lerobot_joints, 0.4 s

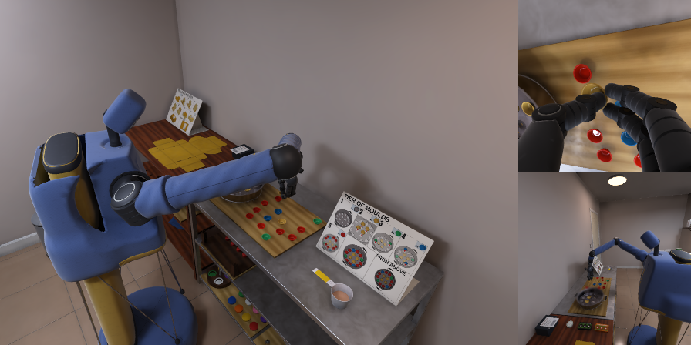R joints 115 29 -120 98 -56 25 -111, 814 -78 116, -1 24 -97, 4 -97 -24, 0, tips 0 -9 176, 15 9 178, -15 8 178. Torso joints 584. Base. Camera 60 -1252 1093, 39 76 -52, 90 -44 2
{"j1.pos": 115.1, "j2.pos": 29.0, "j3.pos": -120.1, "j4.pos": 97.6, "j5.pos": -56.2, "j6.pos": 24.6, "j7.pos": -111.0, "grip.pos": 0, "thumb_x.pos": 0.0, "thumb_y.pos": -9.3, "thumb_z.pos": 176.1, "index_x.pos": 15.2, "index_y.pos": 9.0, "index_z.pos": 177.7, "middle_x.pos": -15.2, "middle_y.pos": 8.4, "middle_z.pos": 178.0, "t1.pos": 584.0, "forward.pos": 0.0, "left.pos": 0.0, "turn_left.pos": 0.0}

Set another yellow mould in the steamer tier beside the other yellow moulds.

{"j1.pos": 115.9, "j2.pos": 26.1, "j3.pos": -115.7, "j4.pos": 103.5, "j5.pos": -56.8, "j6.pos": 22.4, "j7.pos": -100.2, "grip.pos": 0, "thumb_x.pos": 0.0, "thumb_y.pos": -5.4, "thumb_z.pos": 174.3, "index_x.pos": 15.2, "index_y.pos": 6.6, "index_z.pos": 176.6, "middle_x.pos": -15.2, "middle_y.pos": 5.4, "middle_z.pos": 176.9, "t1.pos": 584.0, "forward.pos": 0.1, "left.pos": 0.0, "turn_left.pos": 0.0}
